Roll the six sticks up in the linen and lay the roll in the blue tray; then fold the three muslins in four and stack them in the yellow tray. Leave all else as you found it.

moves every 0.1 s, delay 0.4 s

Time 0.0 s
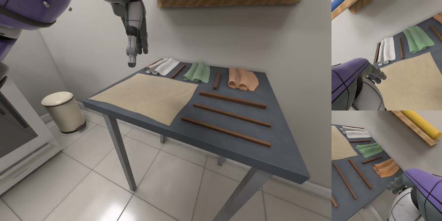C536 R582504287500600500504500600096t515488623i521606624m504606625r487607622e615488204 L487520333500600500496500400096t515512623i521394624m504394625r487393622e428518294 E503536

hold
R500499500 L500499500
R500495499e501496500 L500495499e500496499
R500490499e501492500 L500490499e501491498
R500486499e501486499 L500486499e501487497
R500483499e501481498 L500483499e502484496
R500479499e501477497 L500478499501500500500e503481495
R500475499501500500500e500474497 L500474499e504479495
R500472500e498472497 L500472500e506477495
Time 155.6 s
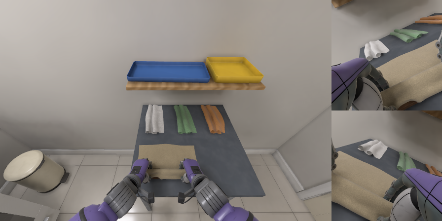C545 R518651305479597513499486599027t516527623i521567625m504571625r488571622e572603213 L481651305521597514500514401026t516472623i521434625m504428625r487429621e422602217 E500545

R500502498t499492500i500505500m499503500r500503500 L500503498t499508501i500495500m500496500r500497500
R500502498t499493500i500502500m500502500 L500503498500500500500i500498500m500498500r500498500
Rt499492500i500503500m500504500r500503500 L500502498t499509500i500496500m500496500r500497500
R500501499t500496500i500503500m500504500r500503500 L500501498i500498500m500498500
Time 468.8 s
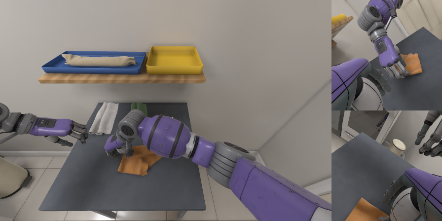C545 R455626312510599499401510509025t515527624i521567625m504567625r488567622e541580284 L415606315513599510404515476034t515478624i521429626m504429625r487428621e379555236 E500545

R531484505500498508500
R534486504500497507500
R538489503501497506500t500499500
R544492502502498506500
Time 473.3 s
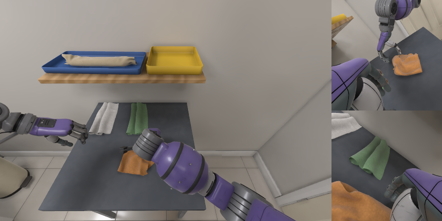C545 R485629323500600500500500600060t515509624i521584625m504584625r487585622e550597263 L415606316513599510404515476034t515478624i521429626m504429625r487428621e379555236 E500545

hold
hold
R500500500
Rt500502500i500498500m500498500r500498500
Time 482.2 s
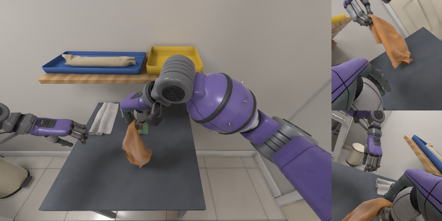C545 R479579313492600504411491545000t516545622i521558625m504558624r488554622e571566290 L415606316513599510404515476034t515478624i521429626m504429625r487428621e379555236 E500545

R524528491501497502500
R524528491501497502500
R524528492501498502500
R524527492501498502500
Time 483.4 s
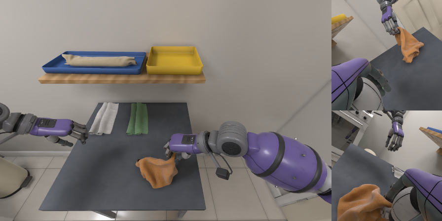C545 R509613303481598506408480532000t516545622i521558625m504558624r488554622e605574256 L415606316513599510404515476034t515478624i521429626m504429625r487428621e379555236 E500545

R521522494501500502500
R519519494
R516515495500500501500
R512511497500500501500e504495497
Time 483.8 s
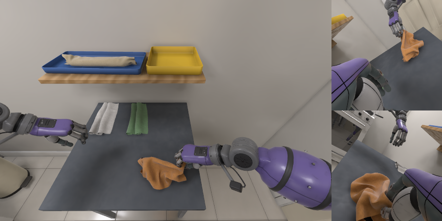C545 R519624299477597507408476531000t516545622i521558625m504558624r488554622e611570247 L415606316513599510404515476034t515478624i521429626m504429625r487428621e379555236 E500545

R507506499
hold
hold
hold
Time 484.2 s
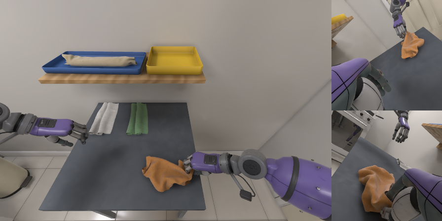C545 R527632297475596508409473530000t516545622i521558625m504558624r488554622e614568242 L415606316513599510404515476034t515478624i521429626m504429625r487428621e379555236 E500545

hold
R499500500
R498500499
hold
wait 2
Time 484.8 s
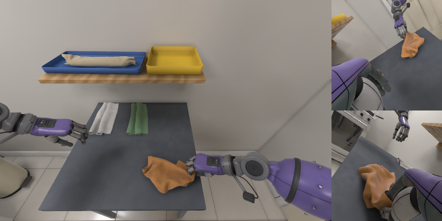C545 R529633296474596508409473530000t516545622i521558625m504558624r488554622e615566242 L415606316513599510404515476034t515478624i521429626m504429625r487428621e379555236 E500545

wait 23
Rt501507497i499492497m500498499r500502500
Rt500494500i499501499m500505500r500509500
Rt499482502i500509500m500510501r500514500
Rt499480503i500512501m500511501r500510499
Rr500508500
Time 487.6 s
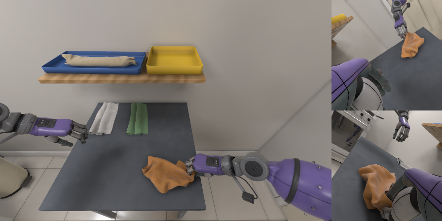C545 R528633296474596508409473530000t516545622i521558625m504558624r488554622e615567242 L415606315513599510404515476034t515478624i521429626m504429625r487428621e379555236 E500545

hold
Ri500501500
hold
hold
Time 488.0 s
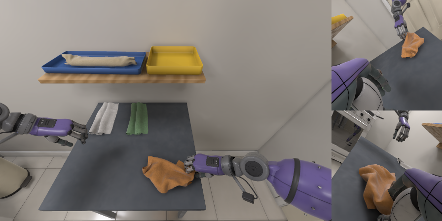C545 R528633296474596508409473530021t515530624i521565625m504567625r488566621e615567242 L415606315513599510404515476034t515478624i521429626m504429625r487428621e379555236 E500545

hold
R500497500
R501493500
R502487500
R502482500
R502481503500499499500
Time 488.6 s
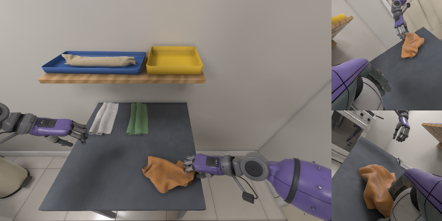C545 R528633296474596508409473530031t515524625i521569626m504570625r487570622e615567242 L415606315513599510404515476034t515478624i521429626m504429625r487428621e379555236 E500545

R501482507499497498500
R502484512499496497500
R501485516499494495500r500501500
R501487518498494494500t500498500i500502500m500502500r500502500
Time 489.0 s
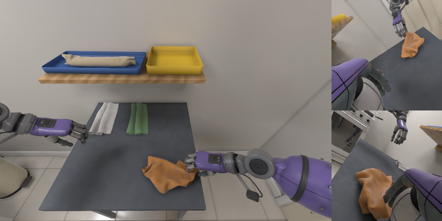C545 R529628296474596508409473530031t515524625i521569626m504570625r487570622e617564242 L415606315513599510404515476034t515478624i521429626m504429625r487428621e379555236 E500545

R500487518498494494500
R500489515499495495500t500499500
R500491512499495496500
R500495507
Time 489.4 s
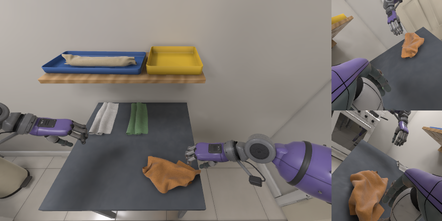C545 R530620302480598506405479524031t515524625i521569626m504570625r487570622e616562246 L415606315513599510404515476034t515478624i521429626m504429625r487428621e379555236 E500545

R500497503500499499500
hold
R500500500
hold
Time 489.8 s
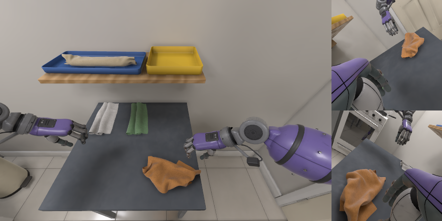C545 R530617307485599502403485518034t515522625i521571626m504572625r487572622e613563253 L415606315513599510404515476034t515478624i521429626m504429625r487428621e379555236 E500545

hold
hold
R501501500
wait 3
R497505500499503498500
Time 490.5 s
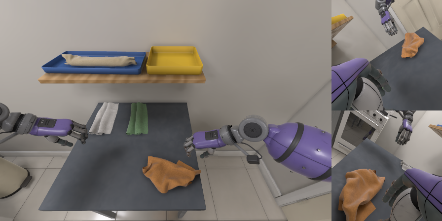C545 R530616308486599502403486517034t515522625i521571626m504572625r487572622e613563254 L415606315513599510404515476034t515478624i521429626m504429625r487428621e379555236 E500545

R494510500497507497500
R489516500496511495500
R487520500495514494500t500503500i500497500m500497500r500497500
R485521500495516493500t501505499i500497499m500499499
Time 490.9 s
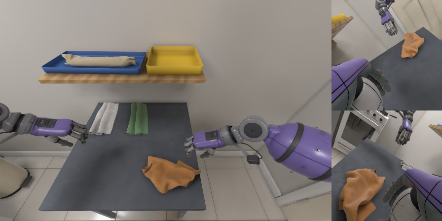C545 R530616308486599502403486517034t515522625i521571626m504572625r487572622e613563254 L415606315513599510404515476034t515478624i521429626m504429625r487428621e379555236 E500545

R486521500496516493500t501511498i500494499m500497500
R489518500497513495500t500502500i500498500m500499500
R492516499497509497500t500505499i500497500m500498500
R496513498t499495501i500502500
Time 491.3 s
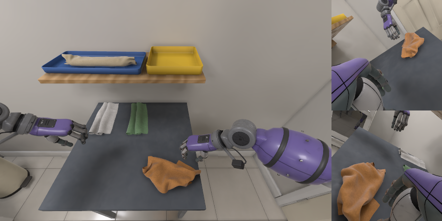C545 R526624308494600497406495535031t515524625i521570626m504570625r487570622e610567256 L415606315513599510404515476034t515478624i521429626m504429625r487428621e379555236 E500545

R499511497500501499500i500502500
R501509497e501500499
R500509497t500498500
R500508498m500501500
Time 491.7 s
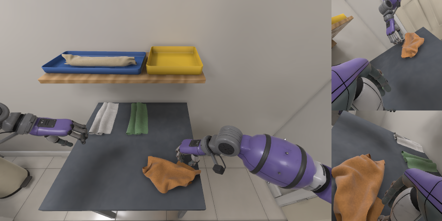C545 R522631307500600492413503550022t515530623i521566625m504568625r487569622e604573257 L415606316513599510404515476034t515478624i521429626m504429625r487428621e379555236 E500545

R500505498
R500503498m500501501
hold
hold
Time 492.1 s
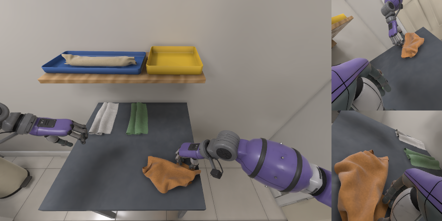C545 R522635306500600493413504550028t515525624i521568625m504568625r487569622e604574257 L415606315513599510404515476034t515478624i521429626m504429625r487428621e379555236 E500545

Rt501503500r500496500
Rt501510498i500496499m500499500r500495500
Rt502517495i500492498m500497499
Rt501517495i500490498m500496499r500497500
Rm500496500
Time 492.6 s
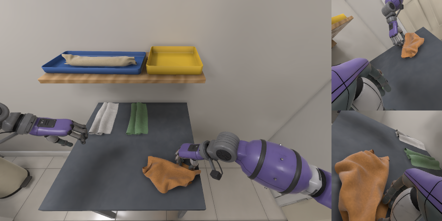C545 R522635306500600493413503550027t515525624i521568625m504567624r487569622e604575256 L415606315513599510404515476034t515478624i521429626m504429625r487428621e379555236 E500545

Rt500506498i500496499m500497500r500498500
R501501500t499486505i500505502m500503502r500501500
Rt499488505m500504502r500498500
Rt500496502i500501501m500502502r500497500
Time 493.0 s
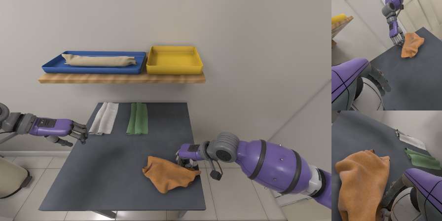C545 R522636306500600493413503550003t516543620i521559623m504563623r487563622e604575256 L415606315513599510404515476034t515478624i521429626m504429625r487428621e379555236 E500545

Rt501511497i500495499m500498501r500496500
Rt501516495i500492498m500497500
Rt501511496i500494498m500497500r500498500
Rt500504498i500497499r500498500
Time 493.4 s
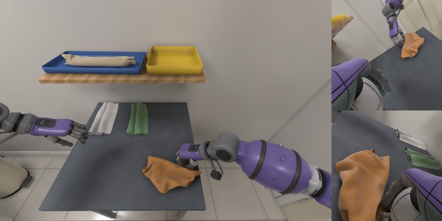C545 R522636306500600493413503550011t516535623i521560624m504562623r487563622e604575256 L415606315513599510404515476034t515478624i521429626m504429625r487428621e379555236 E500545

Rt499489504i500506502m500504502r500501500
Rt500494502i500503501m500503501r500499500
Rt499492503i500504502m500502502r500501500
Rt500499501i500503501m500502502r500498500
Rt501507498i500499500m500500501r500499500
